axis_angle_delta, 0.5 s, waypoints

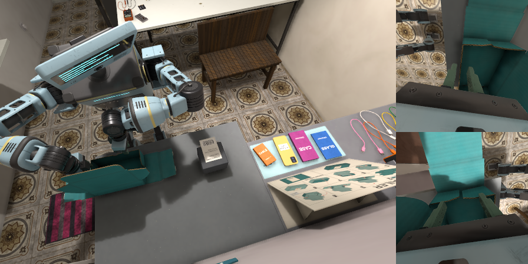R 492 -160 78, -2 1 -100, -100 -2 2, 77. L 429 18 109, 0 -14 -99, 98 -18 3, 25. Base. Camera 856 265 862, -48 10 -87, 28 96 -4

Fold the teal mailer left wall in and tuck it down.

right position: 0.1 -0.1 -1.2; rotation: -0.20 0.97 -0.12 1.3; gripper: 7.8
left position: 2.2 11.6 0.8; rotation: -0.03 -0.14 -0.99 47.4; gripper: 0.0
base: 0.0 0.0 0.0
